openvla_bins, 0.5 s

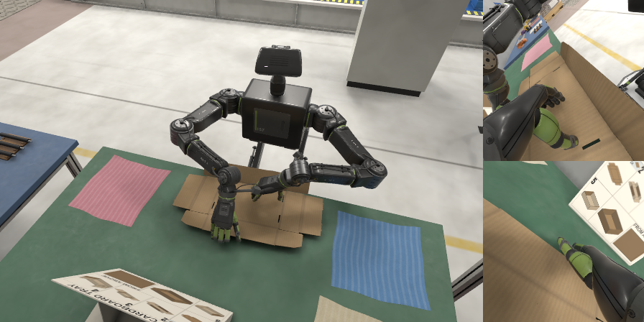R -46 258 1140, 3 63 78, -23 76 -61, 0, tips 65 96 80, 23 80 105, 4 84 111, -13 78 106, -32 98 106. L 106 138 1208, 2 68 74, 97 17 -19, 76, tips 15 -1 124, 21 -92 125, 4 -93 125, -12 -93 122, -27 -93 108. Base. Camera 1014, -2 -68 -73

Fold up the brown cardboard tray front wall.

128 128 128 128 128 128 0 128 128 128 128 128 128 128 128 128 128 128 128 128 128 128 128 132 131 128 128 128 202 128 128 128 128 128 128 128 128 128 128 128 128 128 128 128 128 128 128
